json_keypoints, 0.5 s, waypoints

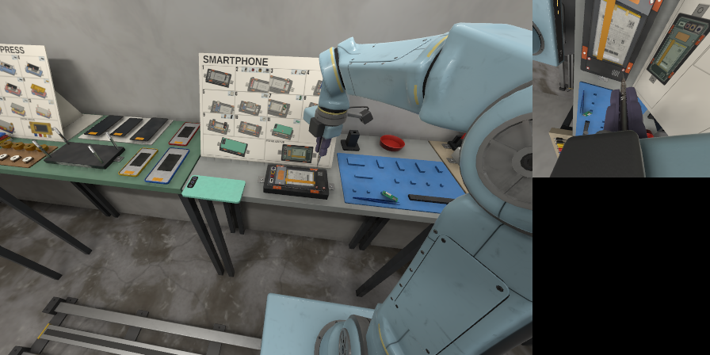R 445 110 105, -1 -1 -100, 85 53 -1, 7. Base. Head 8 46. Camera 19 196 426, 69 10 -72, 14 -99 0
{"arm": {"points": [445.8, 110.6, 225.0, 433.8, 102.7, 105.1, 456.6, 117.0, 104.9]}, "base": [0.0, 0.0, 0.000], "head": [0.141, 0.802]}

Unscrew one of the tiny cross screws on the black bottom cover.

{"arm": {"points": [445.6, 111.9, 222.2, 435.3, 110.5, 102.2, 455.2, 112.7, 102.1]}, "base": [0.0, -0.1, 0.000]}
